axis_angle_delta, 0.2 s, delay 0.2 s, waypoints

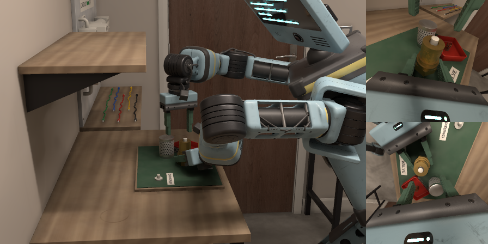R 545 15 971, 0 1 -100, 80 60 0, 63. L 521 32 884, 68 -63 -38, -68 -73 0, 49. Base. Camera 248 1393 1423, 19 -94 -29, -98 -20 0

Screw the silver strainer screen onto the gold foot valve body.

right position: 3.9 -2.7 -0.5; rotation: 0.01 -0.03 1.00 16.3
left position: 0.0 0.1 0.0; rotation: -0.24 -0.18 0.95 0.2; gripper: 3.9
base: 0.0 -0.1 0.0
